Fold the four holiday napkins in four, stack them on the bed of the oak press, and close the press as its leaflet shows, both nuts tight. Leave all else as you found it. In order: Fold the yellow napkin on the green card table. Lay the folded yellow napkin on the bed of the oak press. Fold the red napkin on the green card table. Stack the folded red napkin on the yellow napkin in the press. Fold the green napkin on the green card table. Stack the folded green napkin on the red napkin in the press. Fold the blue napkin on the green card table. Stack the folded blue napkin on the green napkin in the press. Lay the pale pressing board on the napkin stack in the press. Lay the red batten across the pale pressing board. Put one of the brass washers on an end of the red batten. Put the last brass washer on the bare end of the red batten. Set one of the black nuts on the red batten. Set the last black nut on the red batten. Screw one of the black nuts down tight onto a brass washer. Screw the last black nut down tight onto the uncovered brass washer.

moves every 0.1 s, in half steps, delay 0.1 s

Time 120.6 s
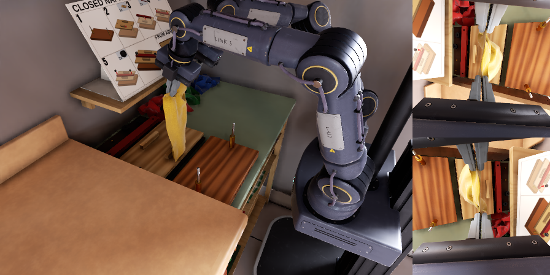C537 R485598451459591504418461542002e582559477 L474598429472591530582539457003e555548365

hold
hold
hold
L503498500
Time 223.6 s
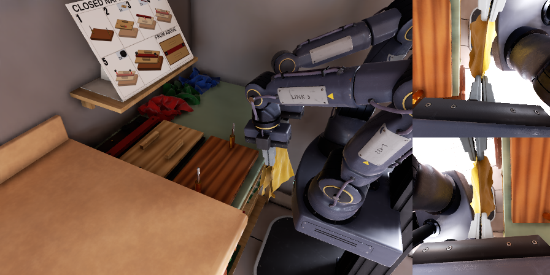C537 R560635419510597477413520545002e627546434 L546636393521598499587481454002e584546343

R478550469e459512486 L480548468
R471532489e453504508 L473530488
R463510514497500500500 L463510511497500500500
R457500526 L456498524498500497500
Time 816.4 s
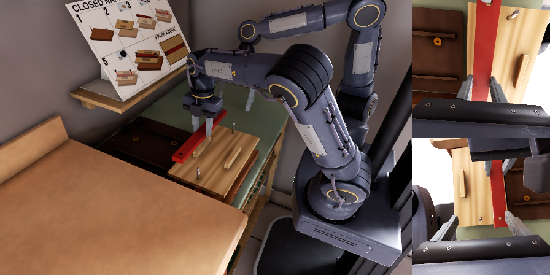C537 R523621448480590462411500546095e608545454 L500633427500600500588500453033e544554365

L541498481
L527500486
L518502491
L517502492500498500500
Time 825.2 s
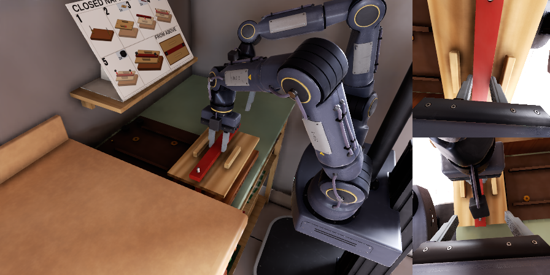C537 R523621448480590462411500546095e608545454 L510643421495599490589500453033e547552365

hold
L501500502498500501500
hold
L503502500497500502500
hold
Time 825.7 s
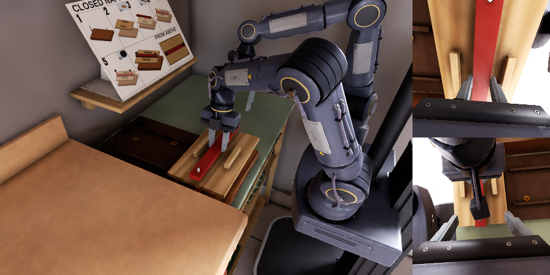C537 R523621448480590462411500546095e608545454 L510644421495599489588500453033e547552365

L502502499496500501500
hold
hold
L503498500
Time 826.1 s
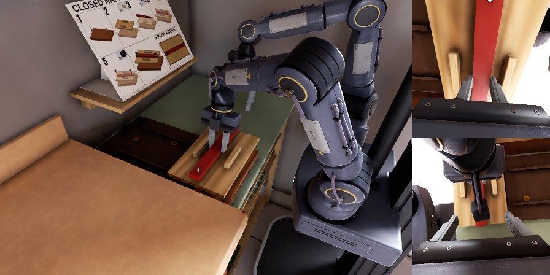C537 R523621448480590462411500546095e608545454 L510644421494599487589499453033e546552366

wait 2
L503502500
L503504500
L502504499
L502504499
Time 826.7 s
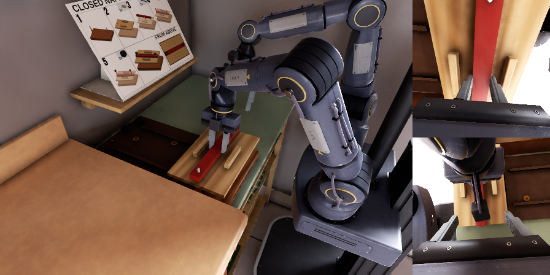C537 R523621448480590462411500546095e608545454 L510645421494599487589499453033e546553366

hold
hold
hold
L501500502
L501504502
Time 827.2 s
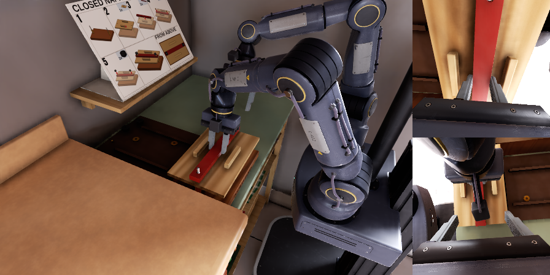C537 R523621448480590462411500546095e608545454 L510646421494599487589499453033e546553366

L503506500
L503504500
hold
hold
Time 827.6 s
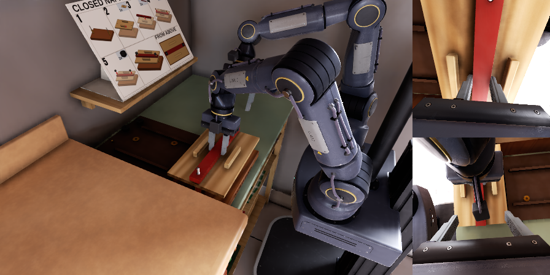C537 R523621448480590462411500546095e608545454 L510647421494599487588499453033e545553367

hold
L502500499
L502502499
L503504500
L503504500
hold
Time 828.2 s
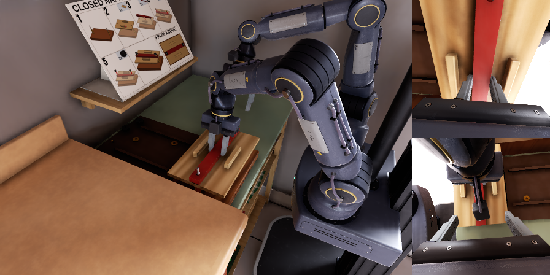C537 R523621448480590462411500546095e608545454 L510648421494599487589499453033e545553367

hold
hold
L503500500497500502500
hold
L502500499498500501510
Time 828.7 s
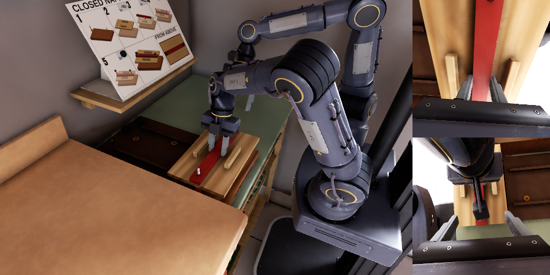C537 R523621448480590462411500546095e608545454 L510648421494599487589499454033e545553367

hold
L502498499500500500517
hold
hold
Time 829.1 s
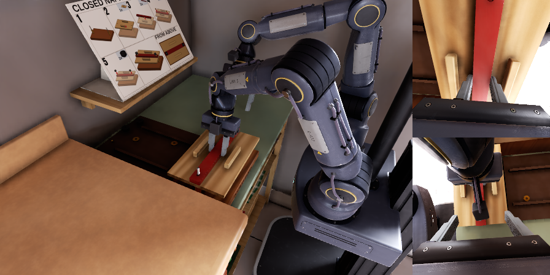C537 R523621448480590462411500546095e608545454 L510648421494599487589500454040e545553367

hold
L503490500
L503474500503500498500
L501460502508500497500
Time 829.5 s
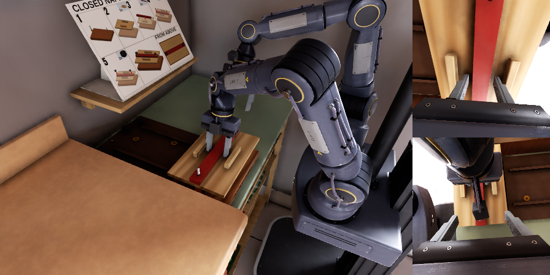C537 R523621448480590462411500546095e608545454 L510648421494599487589500454050e545553367

L502458499509500495500
L502466499508500497500
L503484500
hold
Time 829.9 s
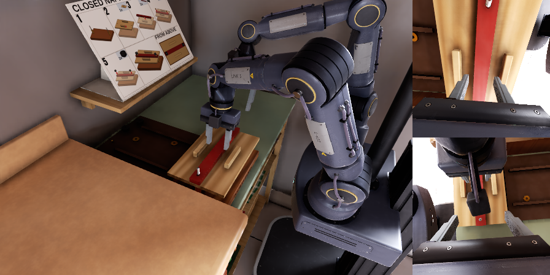C537 R523621448480590462411500546095e608545454 L510640421496600493589500454050e549551363

hold
hold
L485494507505486504497
L467488513512470506500
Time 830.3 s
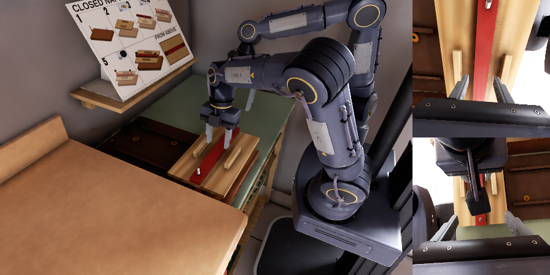C537 R523621448480590462411500546095e608545454 L510640421497600493589500454050e549551363

L459486516513464507500
L461488518515464509500
L462488517515464509497
L462486517515464509495
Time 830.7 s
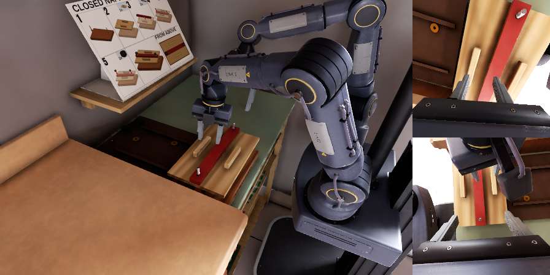C537 R523621448480590462411500546095e608545454 L503637424493600500597507476047e549552363

L459486516513464510500
L458488517513464510500
L459496522515466509500
L455502527516468508500
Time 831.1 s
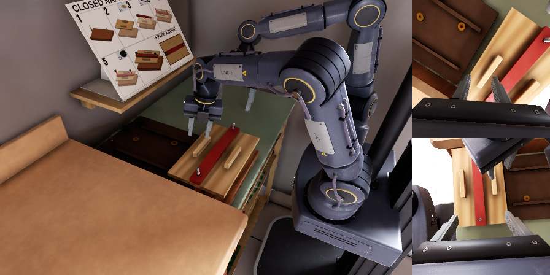C537 R523621448480590462411500546095e608545454 L494635428485599507599515503042e548552365

L453504531516468508500
L453506531515468509500
L453506531515468509500
L455506530515468509500
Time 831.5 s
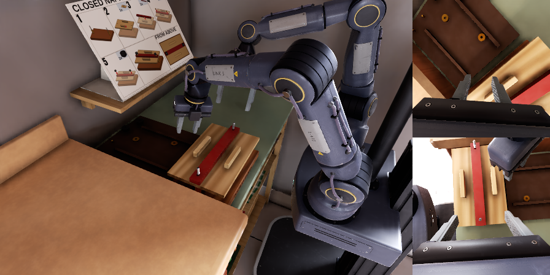C537 R523621448480590462411500546095e608545454 L484636434477596514594518528042e544554368

L455504530516470511500
L454504528516470511500
L452504530517470509500
L454506528516470508500
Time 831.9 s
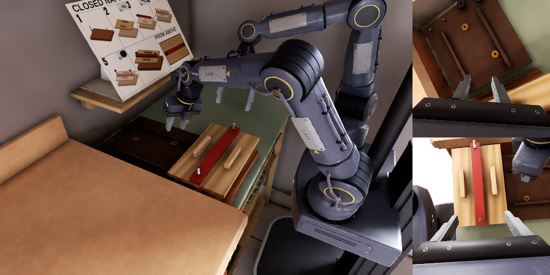C537 R523621448480590462411500546095e608545454 L473637440467593518584520551042e541556374

L455514527516472508500e477518526
L456522529519476508500
L458526527519476508500
L456526529520476510500
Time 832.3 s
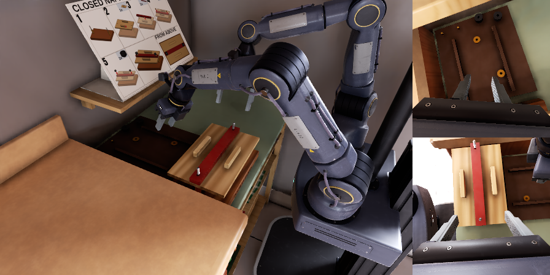C537 R523621448480590462411500546095e608545454 L463641446459588522571516569042e536559379

L459524529520478510500
L458526527521478507500
L456524529521478507500
L457526526519478508500
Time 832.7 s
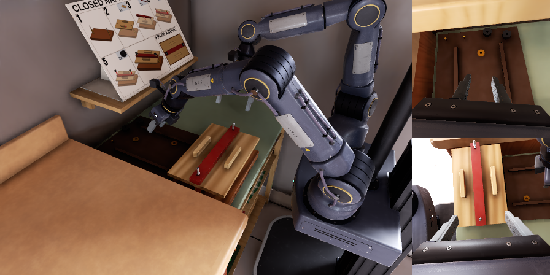C537 R523621448480590462411500546095e608545454 L454647452450582527557508582042e533563386

L458536525513484507500
L461544525509492505500
L463548524508494504500
L466544521505494504500
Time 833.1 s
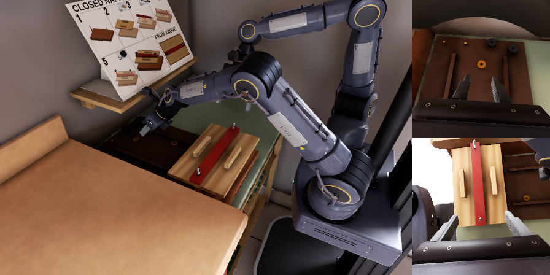C537 R523621448480590462411500546095e608545454 L444655458443577529547502588042e528570395

L478528514
L492510506501500502500
hold
L503496498
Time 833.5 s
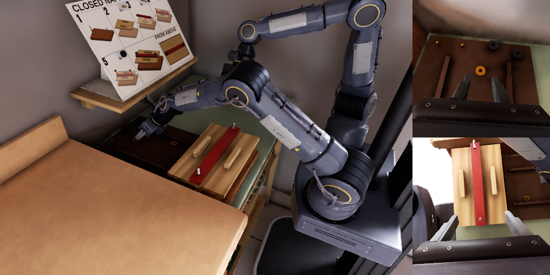C537 R523621448480590462411500546095e608545454 L439661461441576529545500590042e525576400

L500498500500500500497
L489506506
L477516513
L471522518500500500496
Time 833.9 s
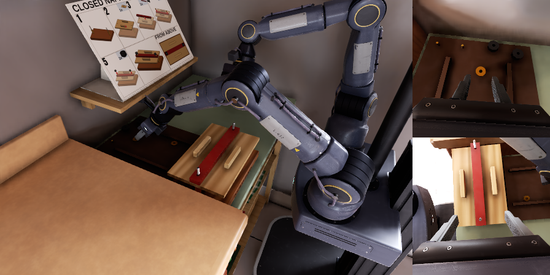C537 R523621448480590462411500546095e608545454 L438661461441575529545500589042e524577400

L469522516
L480516510
L492510506
L496508505
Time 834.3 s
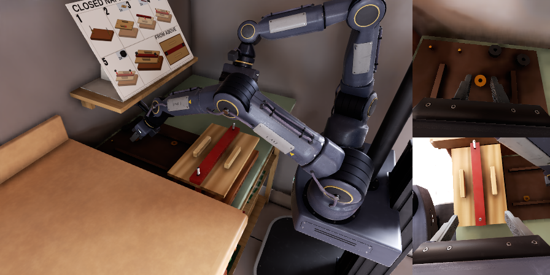C537 R523621448480590462411500546095e608545454 L432666464442576529545500589038e520586402

L495508504
hold
L502502499
hold
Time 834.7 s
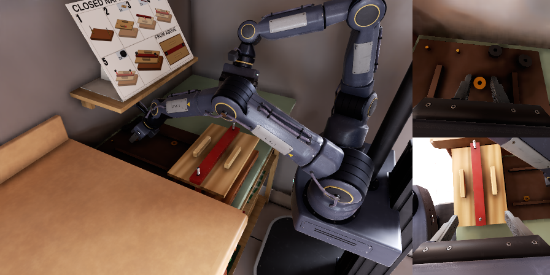C537 R523621448480590462411500546095e608545454 L431668465441576529545500589038e519588403

hold
L503498500500500500496
hold
L500498500
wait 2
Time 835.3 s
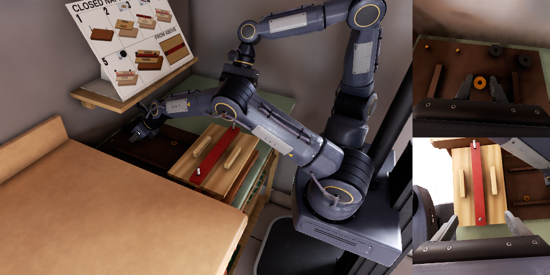C537 R523621448480590462411500546095e608545454 L431668465441576529545500589034e519588403

hold
L503498500501500502496
hold
L502498499500500500496
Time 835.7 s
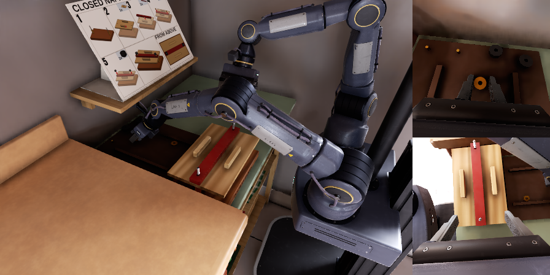C537 R523621448480590462411500546095e608545454 L431668465441575530545500589030e519588403

hold
L502498499500500500496
L503498500
L503498500500500500490
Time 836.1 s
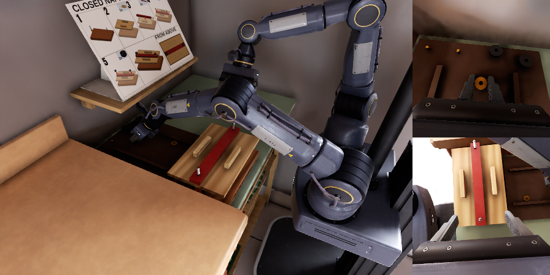C537 R523621448480590462411500546095e608545454 L431668465441575530545500589025e519588403

L503498500500500500490
L503498500500500500490
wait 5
L508490497
L514482492
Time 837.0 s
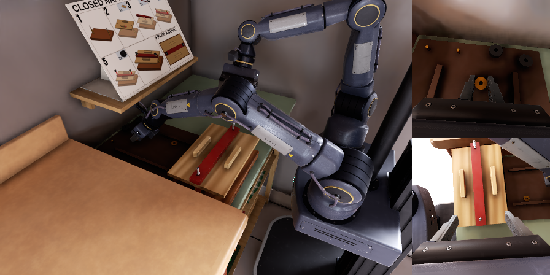C537 R523621448480590462411500546095e608545454 L431668465441576530545500589025e519588403

L518476491
L518476491
L525468486
L533460480
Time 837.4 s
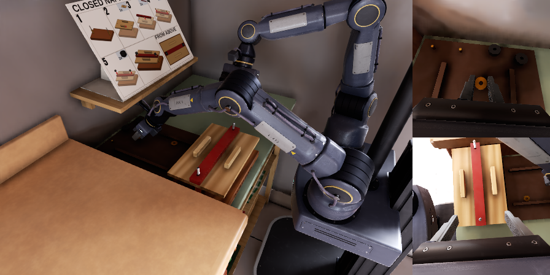C537 R523621448480590462411500546095e608545454 L434664463441575530545500589025e521583401

L538456478
L538456478
L536456477
L538454473
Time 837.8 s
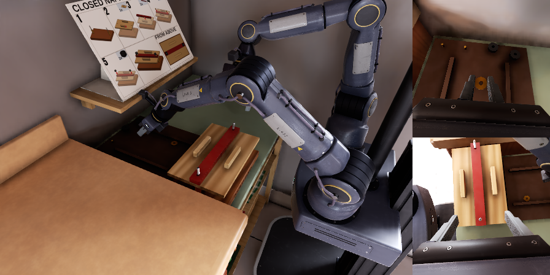C537 R523621448480590462411500546095e608545454 L442655458441575530545500589025e527573397

L545454460
L552450442
L556448432e548446435
L557446433e550450431
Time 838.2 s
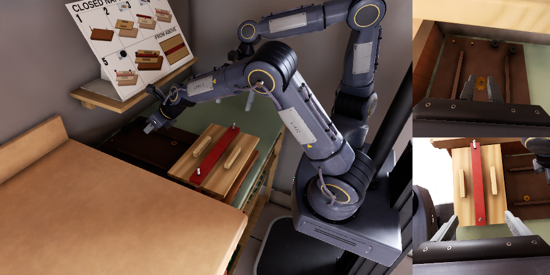C537 R523621448480590462411500546095e608545454 L451645449441575530545499590025e535562389

L557448433e555456430
L557450433e556462432
L556466429e555468434
L554480426e552474437
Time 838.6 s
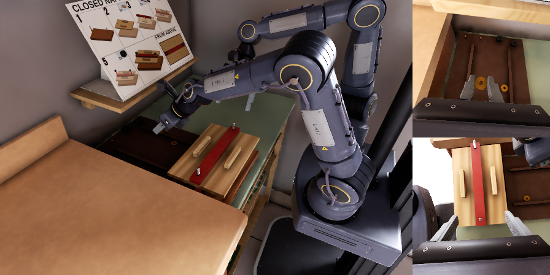C537 R523621448480590462411500546095e608545454 L463635435441575530545499589025e547552375

L551490422
L551492425
L551492425
L551492425
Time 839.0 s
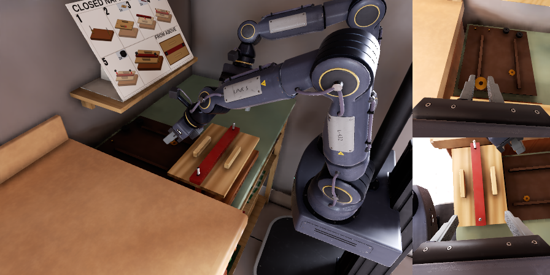C537 R523621448480590462411500546095e608545454 L474633418441575530545499589025e559547361

L551492425
L552492427
L551496438
L552502452
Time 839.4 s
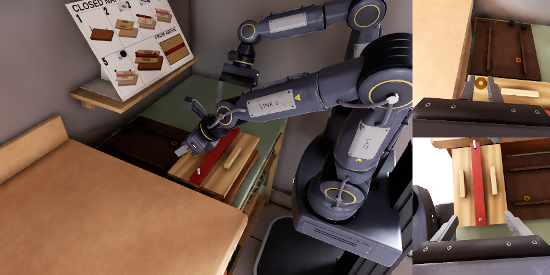C537 R523621448480590462411500546095e608545454 L484631403441575530545499589025e572545350

L552506460
L549508462
L530508477
L512510493
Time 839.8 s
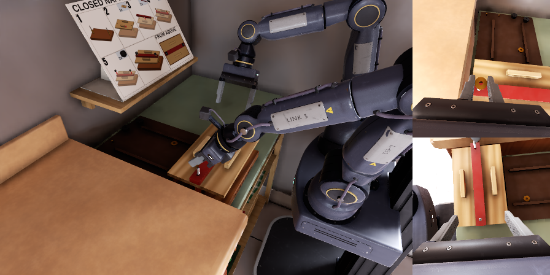C537 R523621448480590462411500546095e608545454 L494633394441575530545500589025e584546345

L503512500
L501510502
hold
L503500500
